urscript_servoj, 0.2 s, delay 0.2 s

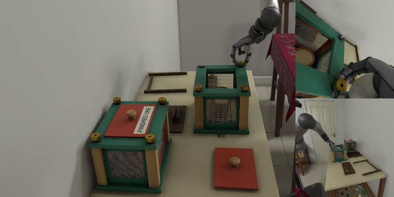R joints 133 51 49 136 -108 -88 123, 411 -168 174, 0 0 -100, 73 -69 1, 18, tips 11 23 104, 21 53 105, 5 55 105, -9 35 47. Torso joints 738. Base. Camera 826 1042 661, -3 -90 -44, -99 8 -9
servoj([2.3254, 0.8916, 0.8571, 2.3788, -1.8816, -1.5343, 2.1519])
rq_move(198)
set_thumb([0.011, 0.023, 0.104])
set_index([0.021, 0.053, 0.105])
set_middle([0.005, 0.055, 0.105])
set_ring([-0.009, 0.035, 0.047])
set_torso([0.738])
set_base([0.000, 0.000, 0.0000])

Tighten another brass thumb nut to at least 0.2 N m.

servoj([2.3262, 0.8916, 0.8580, 2.3781, -1.8781, -1.5358, 2.1528])
rq_move(167)
set_thumb([0.011, 0.018, 0.104])
set_index([0.021, 0.059, 0.105])
set_middle([0.005, 0.060, 0.105])
set_ring([-0.008, 0.034, 0.048])
set_base([0.000, 0.000, -0.0001])
